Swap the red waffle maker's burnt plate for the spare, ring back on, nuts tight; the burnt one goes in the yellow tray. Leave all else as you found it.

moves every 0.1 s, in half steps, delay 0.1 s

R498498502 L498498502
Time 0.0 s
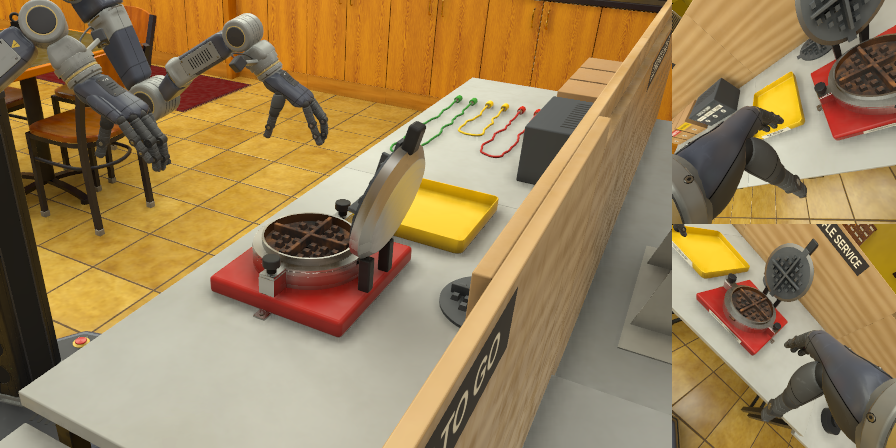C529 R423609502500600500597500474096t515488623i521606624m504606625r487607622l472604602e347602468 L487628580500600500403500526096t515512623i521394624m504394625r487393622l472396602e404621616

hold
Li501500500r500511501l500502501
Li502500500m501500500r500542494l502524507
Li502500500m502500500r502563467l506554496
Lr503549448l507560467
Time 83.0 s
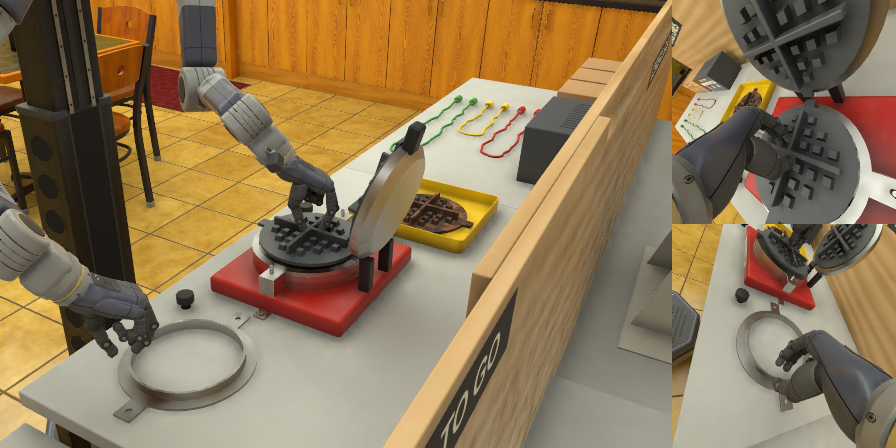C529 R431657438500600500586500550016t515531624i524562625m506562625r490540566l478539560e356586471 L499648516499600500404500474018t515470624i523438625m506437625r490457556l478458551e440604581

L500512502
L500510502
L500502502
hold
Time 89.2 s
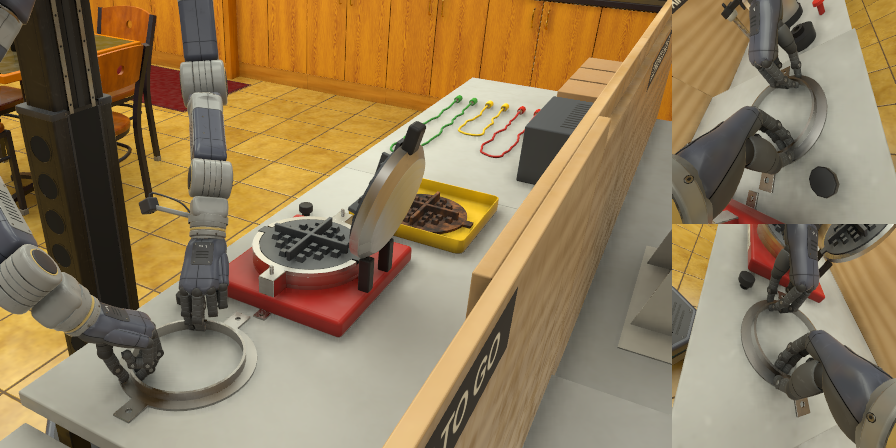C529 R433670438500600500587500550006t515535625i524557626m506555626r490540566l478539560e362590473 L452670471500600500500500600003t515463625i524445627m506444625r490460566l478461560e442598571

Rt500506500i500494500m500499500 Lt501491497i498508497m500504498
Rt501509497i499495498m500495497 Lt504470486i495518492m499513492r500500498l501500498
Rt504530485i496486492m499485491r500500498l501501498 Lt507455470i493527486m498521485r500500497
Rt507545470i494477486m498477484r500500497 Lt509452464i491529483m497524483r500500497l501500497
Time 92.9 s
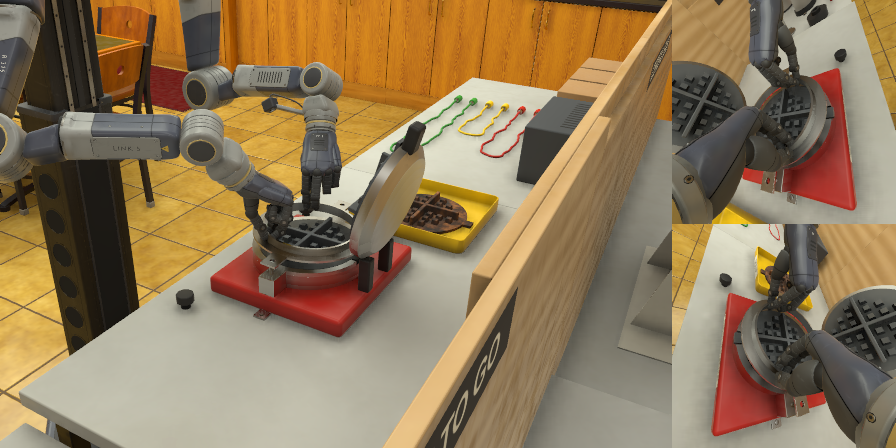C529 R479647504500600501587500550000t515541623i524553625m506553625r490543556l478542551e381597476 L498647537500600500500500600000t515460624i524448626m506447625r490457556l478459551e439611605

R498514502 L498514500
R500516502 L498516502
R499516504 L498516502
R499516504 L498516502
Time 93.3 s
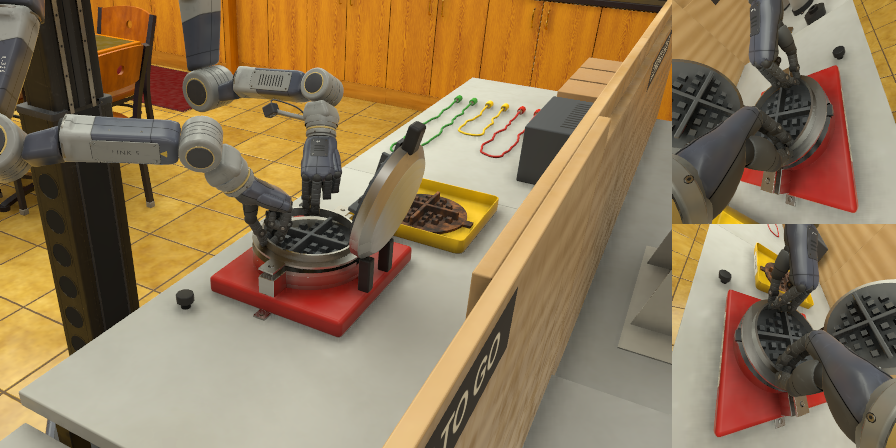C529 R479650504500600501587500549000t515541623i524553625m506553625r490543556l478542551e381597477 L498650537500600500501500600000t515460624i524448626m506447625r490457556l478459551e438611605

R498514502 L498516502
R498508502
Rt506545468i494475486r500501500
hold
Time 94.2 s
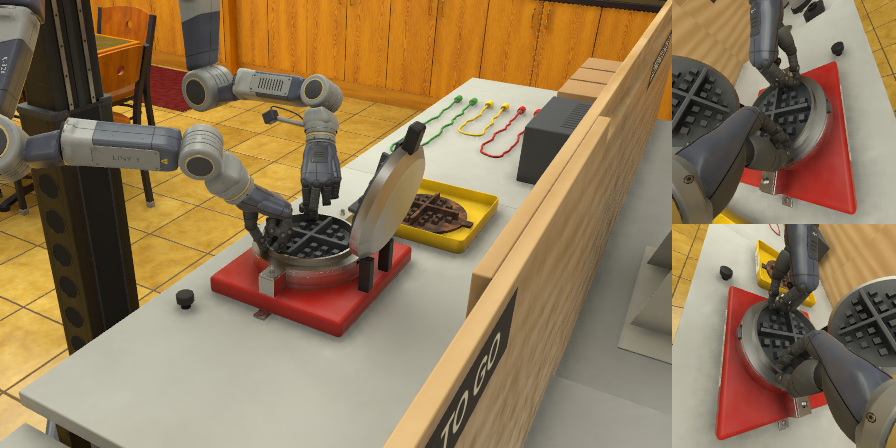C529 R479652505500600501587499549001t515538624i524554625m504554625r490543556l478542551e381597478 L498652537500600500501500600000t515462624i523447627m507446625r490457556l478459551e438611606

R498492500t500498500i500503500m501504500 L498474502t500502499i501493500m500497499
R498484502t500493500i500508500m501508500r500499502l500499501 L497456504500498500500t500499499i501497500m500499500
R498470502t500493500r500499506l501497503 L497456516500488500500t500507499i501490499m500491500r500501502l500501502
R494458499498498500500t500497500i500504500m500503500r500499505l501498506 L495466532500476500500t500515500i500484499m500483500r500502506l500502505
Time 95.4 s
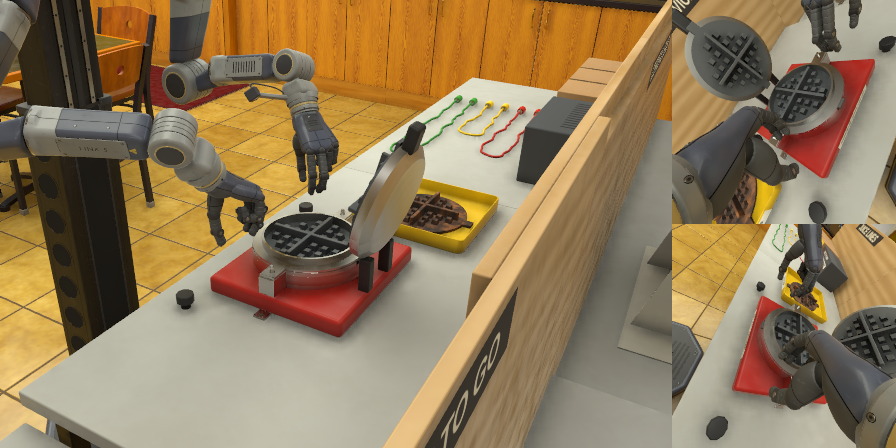C529 R463643497501600500568499574046t515516624i523577625m507578626r490541565l478540559e370590470 L496643555500600499450500587047t515484625i524423626m507423625r490460565l479460558e421610621

R448518475500472502500r500499501 L495510546502466500500
R448530475500474502500 L494522548502466500500e465486540
R452540478500476500500 L492538549500464500500
R455544478500478500500 L493548552500466498500
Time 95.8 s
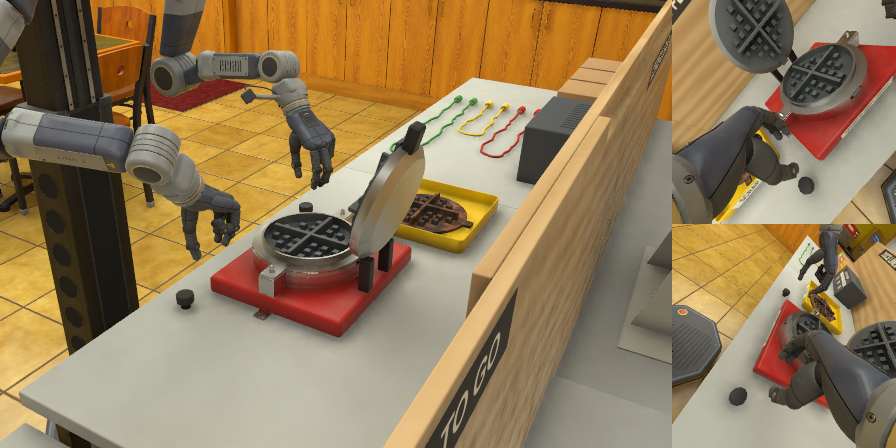C529 R452648491500600500551500586047t515516625i523578625m507578626r490540566l478539560e365589470 L495646566500600500429500570046t515484625i524423626m507423625r490460566l478460559e413607629

R462542484500482500500 L494548548500470500500
R470536488498486500500 L494542540500474500500
R479524492498490500500 L496530530500482500500
R487514495500494502500 L496520520500488500500
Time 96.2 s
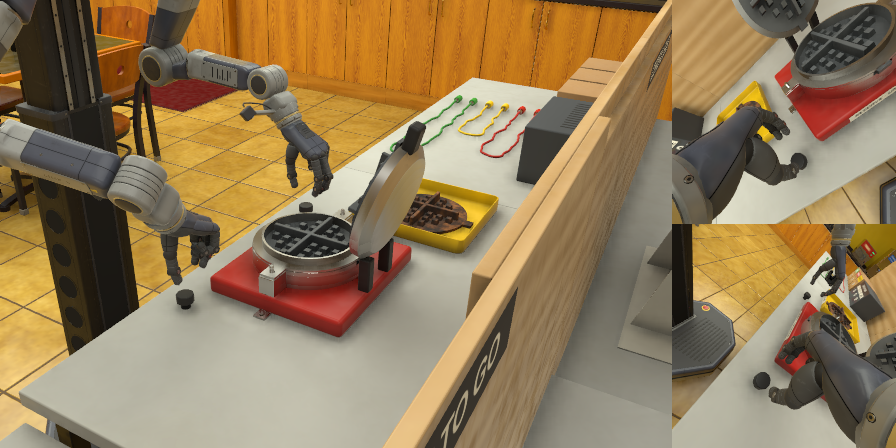C529 R444657487501600500540500592047t515516625i523578625m507578626r490540566l478539560e363589471 L494656575500600500415500553046t515484625i524423626m507423625r490460566l479460559e407604633

R492508498 L498510510
L499502504
hold
hold
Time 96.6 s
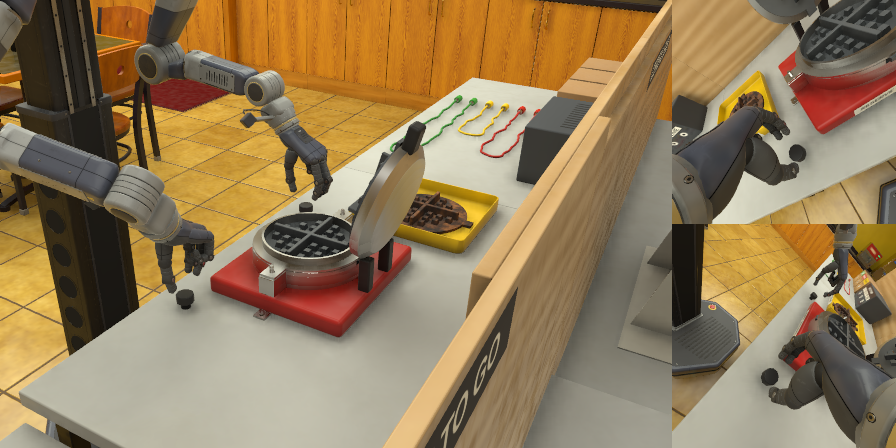C529 R443658486500600500538500592047t515516625i523578625m507578626r490540566l478539560e364590471 L493658577500600500413500550046t515484625i524423626m507423625r490460566l479460559e406603633

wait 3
L500500500
hold
hold
L498500502
hold
R500500500 L498502502
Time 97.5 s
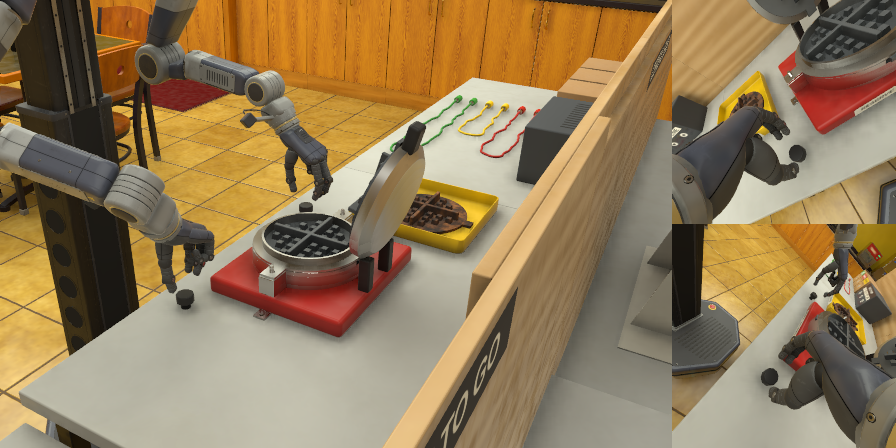C529 R443658487500600500538500592047t515516625i523578625m507578626r490540566l478539560e364589471 L493658576500600500413500550046t515484625i524423626m507423625r490460566l479460559e406603633

R498512500 L500512502
R498524502 L500524502
R499530504 L499530504
R500532502t500505500i500496500m500495500 L499532504t500496500i500505500m500504500
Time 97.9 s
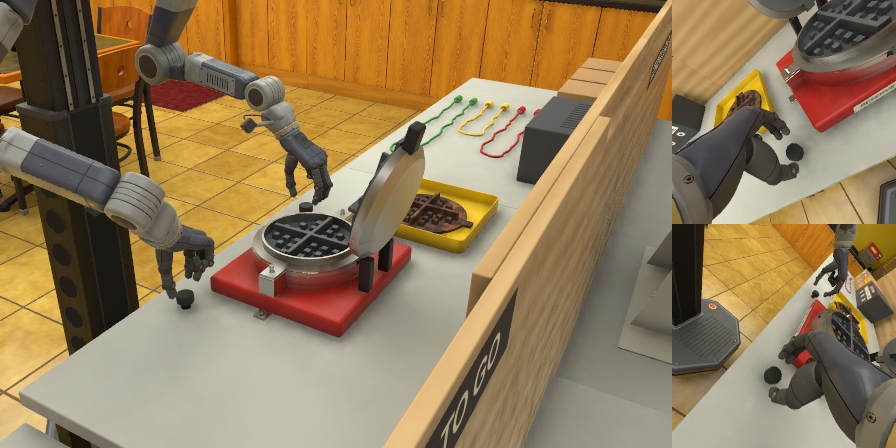C529 R443663487500600500538500592047t515516625i523578625m507578626r490540566l478539560e365591472 L493663577500600500413500550046t515484625i524423626m507423625r490460566l479460559e406604633

R498530502t500512500i500488500m500487500e508504502 L500530502t500488500i500513500m500512500
R498524502t500512500i500488500 L500524502t500488500m500512500
R500512502t500504499i500498500m500498499 L500512502t501492499i499504499m500503499
Rt501513496i499495498m499494497r500501498l501501498 Lt502483495i498508497m499507497r500500497l500500498
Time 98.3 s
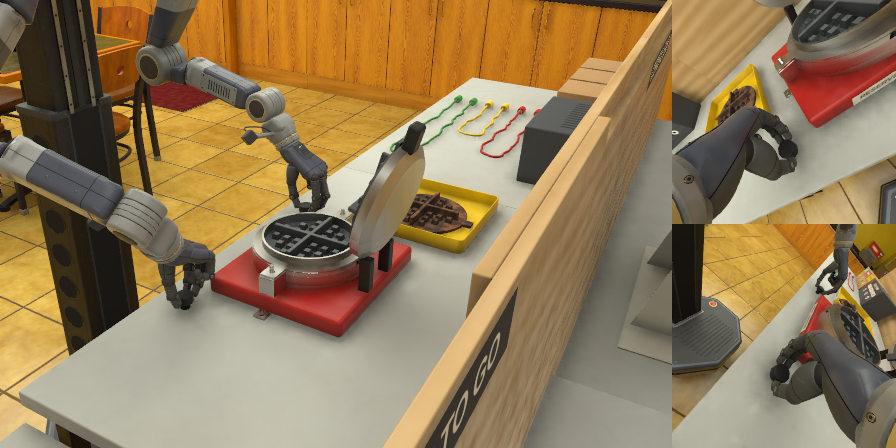C529 R443668486500600500538500592027t515525625i524567626m507567626r490540566l478539560e366592473 L494668577500600500413500550026t515474625i524433626m507432625r490460566l479460559e407604632

Rt502525492i499490497m499489496r500500497 Lt503472490i498513496m499512495
Rt503529490i499485496m499485495r500500497l501500497 Lt503472489i498516495m499514494r500500497l501500497
Rm500486494r500500497l501500498 Li498516495m500515495r500500497
Ri498485496m500484494r500500497l500500498 Lt502473490i498516495r500500497l501499498
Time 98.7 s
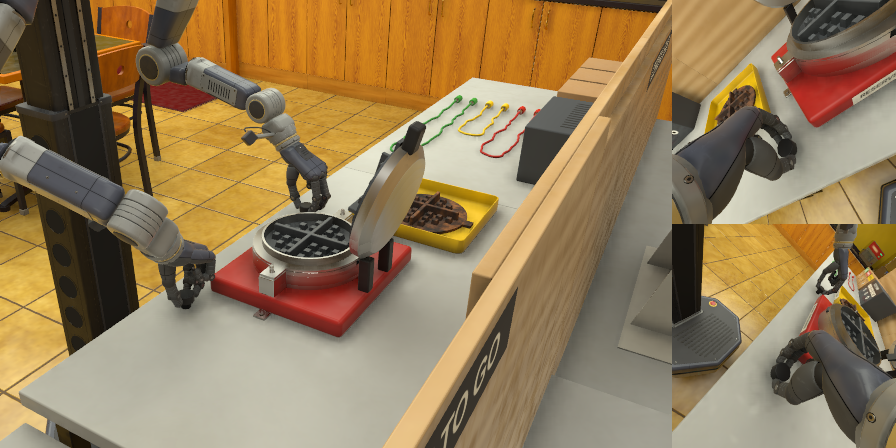C529 R443668487500600500538500592023t515529624i524566625m506567625r490540563l479539557e366592473 L494668577500600500413500550023t516471624i524433625m506433624r490460563l479460556e407604632

Rt502528489m500485494r500500497l500500498 Lr500500497l500499498
Rt502528490i497487496r500500497l500500498 Lr500500497l500500498
Rt502525491i498488496m499487495r500501497l500501498 Lt501475491i497514496m499513495l500500498
Rt502523492i498489496m499488495l500501498 Lt501478492i498512496m499512495r500499498l500499498
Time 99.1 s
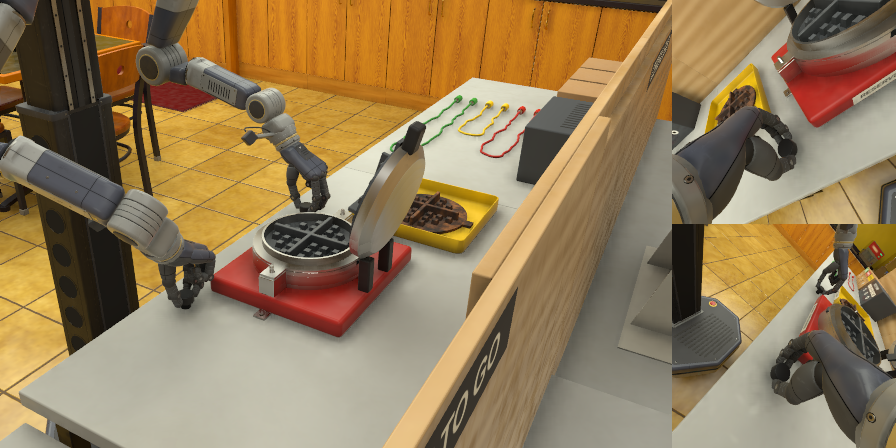C529 R443668487500600500538500592023t515528624i524566625m506566625r490540559l479540554e366592473 L494668577500600500413500550023t515471624i524434625m506433625r490460559l479460553e407604632

Rt501520493i499491497m500490496r500501498l500501498 L498498502t501480494i498511497m500510496r500499498l500499498
R498492502t501519494l500501498 L498482502t501481494
R498482502r500501499 L500462500500496500500r499499499l500499499
R500468500500498500500t501521493i498490497m499489496l500501499 L503446495500488500500i498510497m500509497
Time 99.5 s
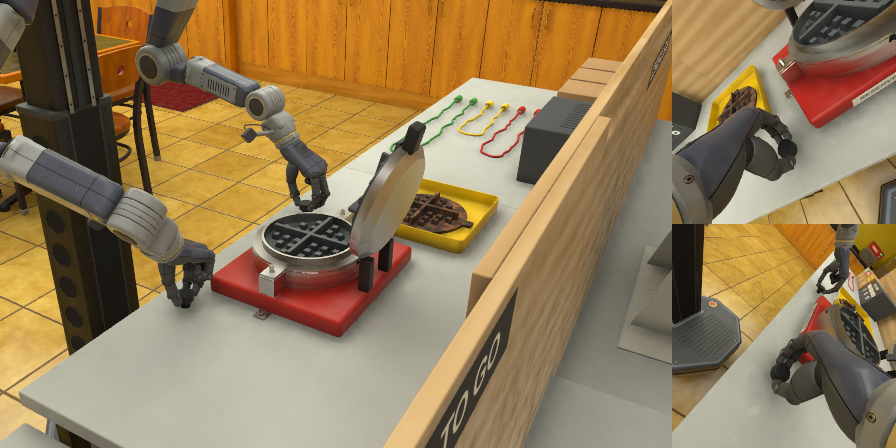C529 R443666487500600500538500592023t515528624i524566625m506566625r490541557l478541551e365591473 L494664577500600500413500549023t515472624i524434625m506433625r490459557l478459551e406604633

R504456501500496500500t501522493r499501499 L507442487500476500500r500498499
R512450502500490500500t502523493i498489497m500488496r499501499 L510454482500468500500t501478493i498511497m500510496
R520452502500484500500t502524491i498488496m500487495 L512470480500466500500i499512497m500511496
R524462501500480500500t502525491 L514476480500464500500
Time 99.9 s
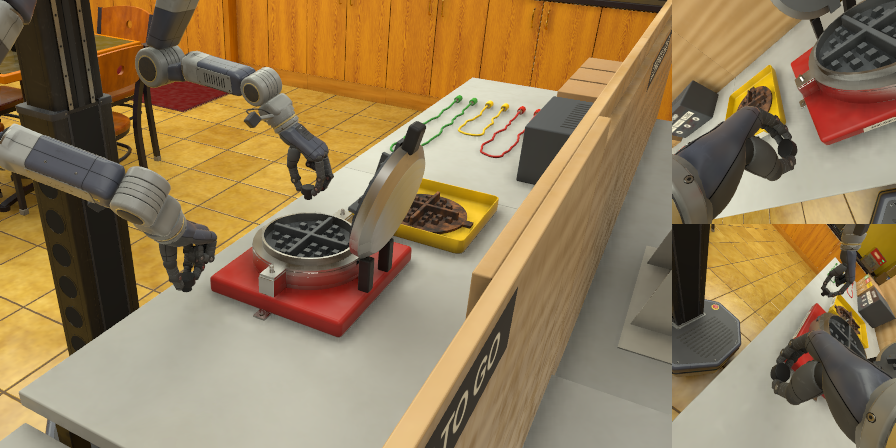C529 R446656486500600500531500595023t515528624i523566625m506566625r490542556l478542551e368588469 L496654573500600500404500529023t515472624i524434625m507433625r490457556l478458551e408605629

R528470502500480500500 L512478480500464500500m499511496
R528474502500478500500r500501500 L510478480500464500500i498511497
R526474503500478500500 L510478482500464500500t502480493i498510497m499510496
R526474503500478498500e547478479 L510478482500464500500t502480494
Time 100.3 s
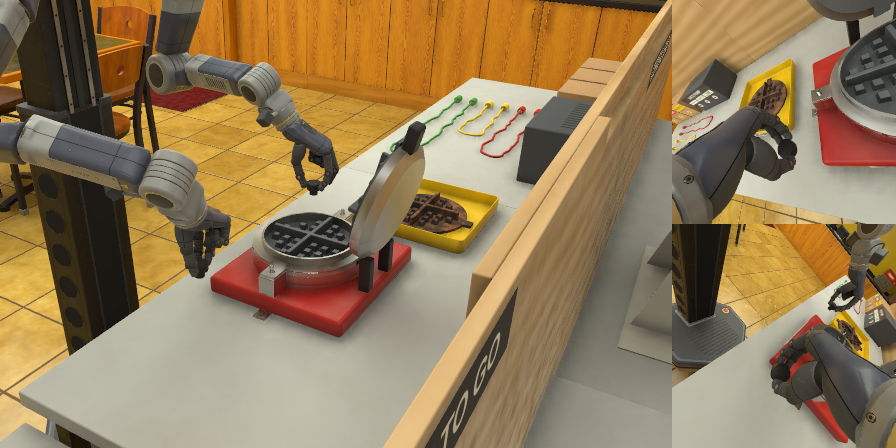C529 R451651486500600500517500599023t515528624i523566625m506566625r490543556l478542551e375586465 L498650569500600500400500505023t514472624i525435625m506433625r490457556l478458551e414608625

R526474503500478498500 L510478480500464500500t502481494
R528474502500478500500 L513478478500464500500t502480494
R530476502500478500500t501524492 L512478480500464500500
R532480503500478500500 L513482478500464502500
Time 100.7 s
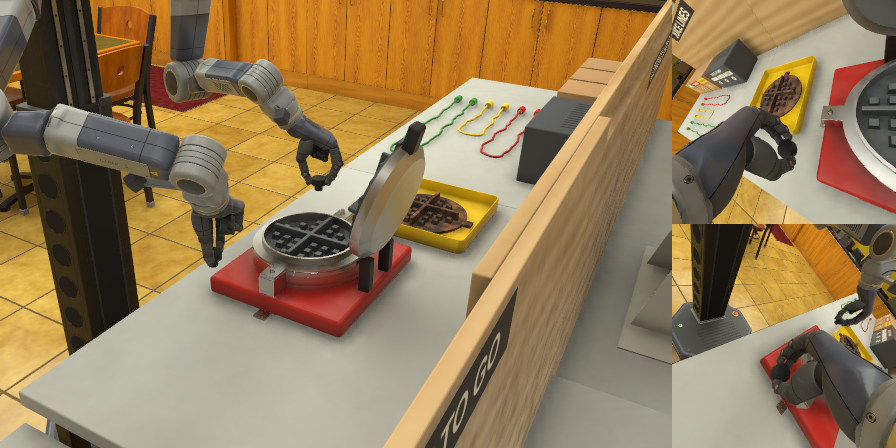C529 R459645487500600500498500600023t515528624i523566625m506566625r490543556l478542551e388580461 L501645563500600500403500474023t514472624i524435625m506433625r490457556l478458551e428611618

R532486503500478500500 L513486476500464502500
R534490503498478500500 L515490475500464500500
R536492503498478500500t502523492i499489497m500488495 L516496471500464500500
R540494502500478500500 L517498469500464500500
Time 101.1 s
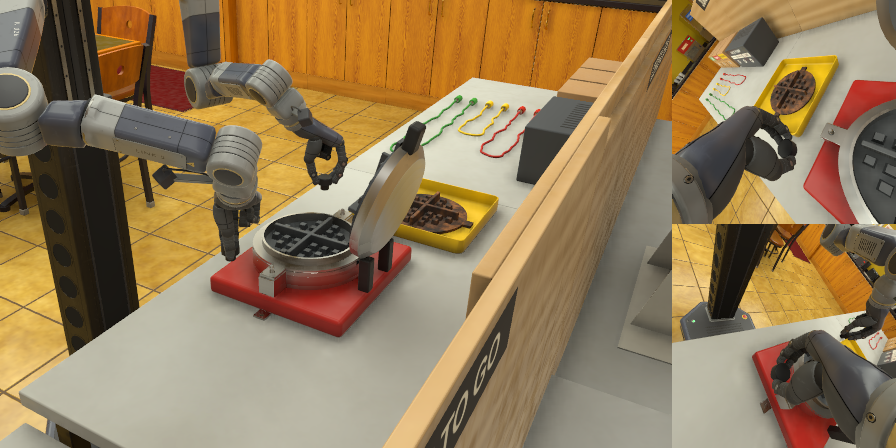C529 R466643487500600500481500598023t515528624i523566625m506566625r490543556l478542551e401576461 L505643557500600500415500448023t514472624i524435625m506433625r490457556l478458551e441611608

R540498502500478500500 L516498471500464500500
R540498502500478500500t501522493m500488496 L518498471498464500500
R538498504500480500500 L518498471498464500500
R534498503498482498500 L516498471500466500500
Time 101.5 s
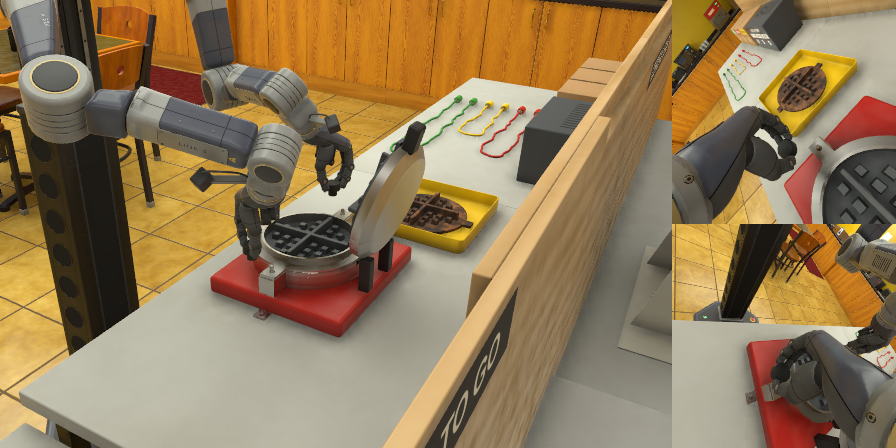C529 R475642487499600500467499594023t515528624i524566625m506567625r490543556l478542551e413573464 L509643551500600500430500429023t514472624i524435625m506433625r490457556l478458551e449608600

R530498502498484498500t501521493i498490497 L516498471500466500500
R524502503498486500500m500489495 L514498474500468500500
R516508503500490500500t502520494m500489496 L511500478500474500500
R508512502t502521493 L507508487498484500500
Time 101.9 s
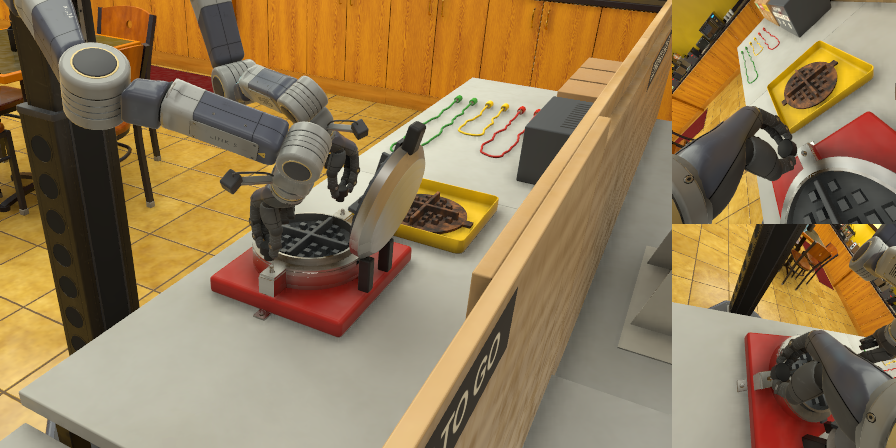C529 R481643487500600500456500590023t515528624i524566625m507567625r490543556l478542551e424570470 L512643545500600500450500414023t514472624i524435625m506433625r490457556l478458551e456603588

R502510500t502522493i498489497m499488496 L503516495498492500500
R498506502 L500514500
R497500504498498500500 L498504502
hold
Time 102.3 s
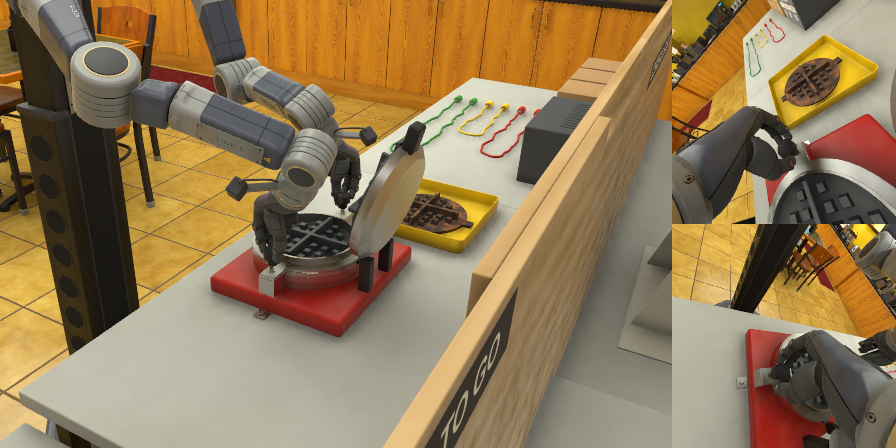C529 R482645487500600500455500589023t515528624i523566625m506566625r490543556l478542551e426570473 L513645543500600500455500411023t514472624i524435625m506433625r490457556l478458551e458601585

R498498502500500500500
hold
hold
hold
hold
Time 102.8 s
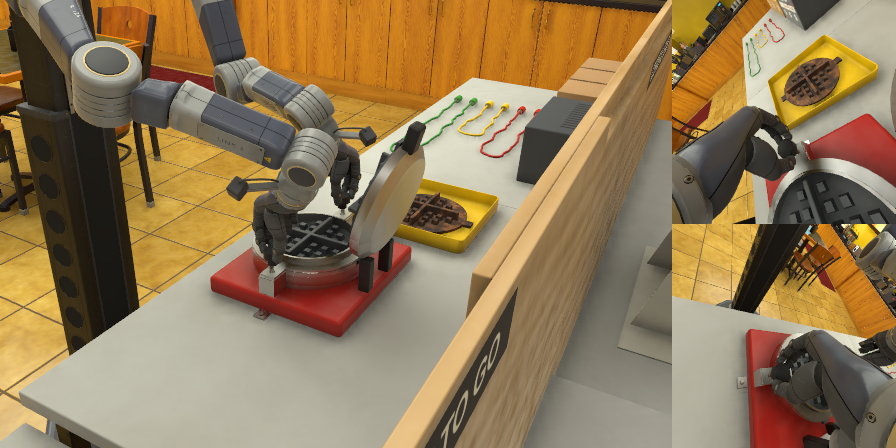C529 R482645487500600500455500589023t515528624i523566625m506566625r490543556l478542551e426570473 L513645543500600500454500411023t514472624i524435625m506433625r490457556l478458551e458601585

R495498503
hold
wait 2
R495500503 L500500502
R495502505 L502502502
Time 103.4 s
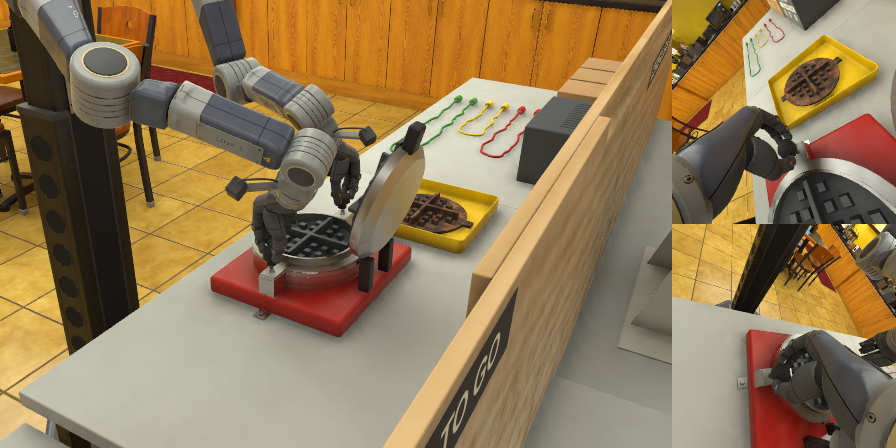C529 R482645487500600500455500589023t515528624i523566625m506566625r490543556l478542551e426571472 L513645543500600500454500411023t514472624i524435625m506433625r490457556l478458551e458601585

R495504505 L502504502
R497506504 L500504502
R498506502 L498506502
R500506502 L498508502
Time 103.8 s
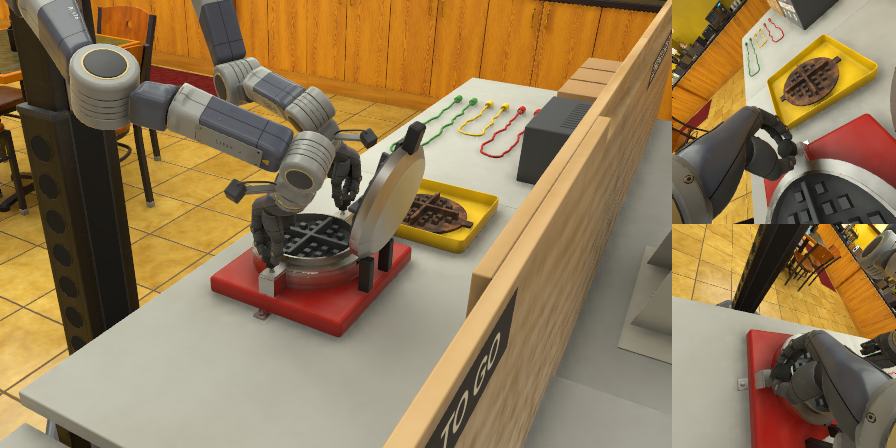C529 R481647488500600500455500589023t515528624i523566625m506566625r490543556l478542551e426571473 L514647543500600500454500411023t514472624i524435625m506433625r490457556l478458551e458601585

R497508504 L498508502
R497506504 L500506502
hold
R497500504t501521493i499490497m500490496
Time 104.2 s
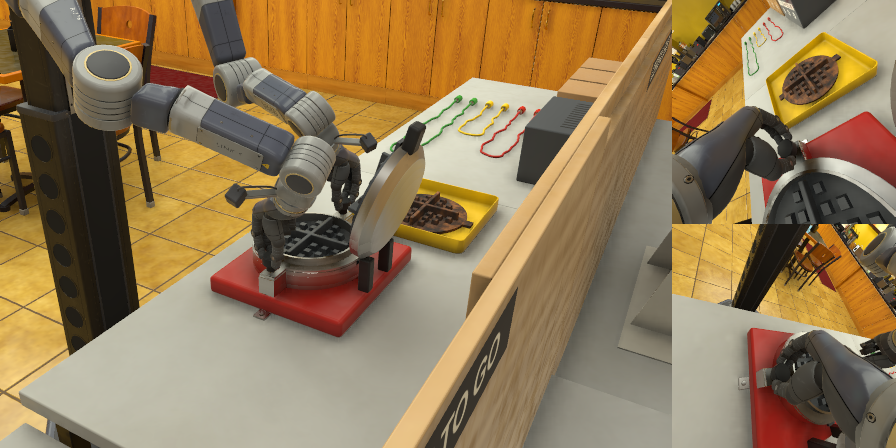C529 R481648487500600500455500589023t515527624i523566625m506566625r490543556l478542551e426572474 L514648543500600500454500411023t514472624i524435625m506433625r490457556l478458551e458601584

Li497511497
hold
R497500504500508500500e501496496 L498500502500506500500
R498500502500546500500t501523493e461510471 L498502502500546500500t502479493
R498502502500588500500 L497502504500588500500
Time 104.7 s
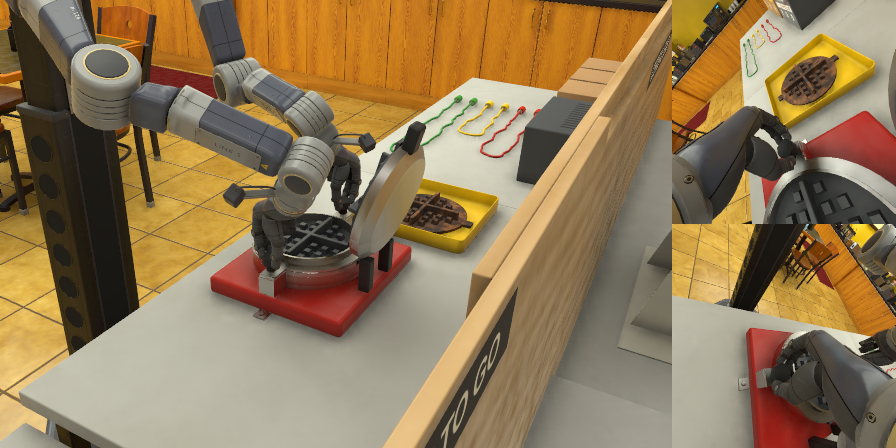C529 R482648488500600500461500592023t514527624i524565625m506566625r490543556l478542551e426571473 L514648543500600500449500414023t514472624i523434625m505433625r490457556l478458551e458601585

R498502502500606500500e388542458 L497502504500606500500
R498502502500610500500 L497504504500610500500t501477492i499512496m501510497
R500504500500610500500e384542486 L497504504500610500500
R500504500498608500500t504523493m500488496 L497502504500606500500
